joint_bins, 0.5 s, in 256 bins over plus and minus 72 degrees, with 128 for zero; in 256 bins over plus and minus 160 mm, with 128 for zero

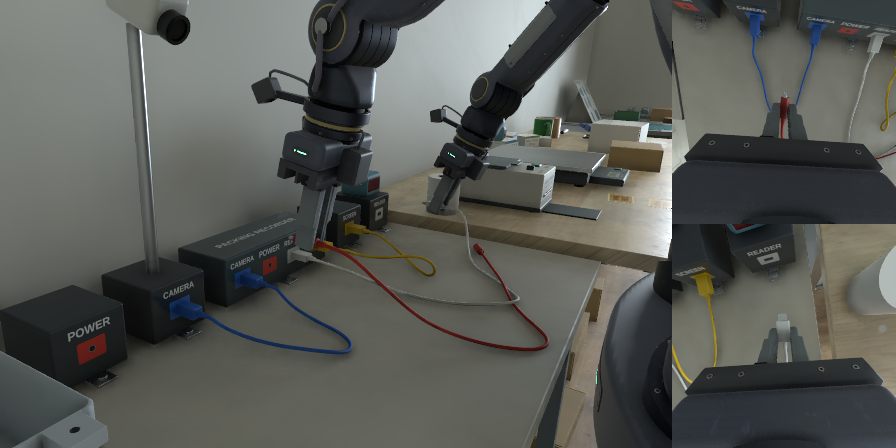R joints -6 29 -32 106 20 24 -32, 506 -337 71, 37 6 -93, -10 -99 -11, 17. L joints -48 34 -43 103 1 42 11, 486 133 135, 21 1 -98, 3 -100 0, 11. Torso joints 537. Base. Camera 163 616 322, 49 -82 -29, -85 -52 2

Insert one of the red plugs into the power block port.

124 151 124 106 128 133 130 0 170 131 137 117 134 121 96 0 128 128 128 128
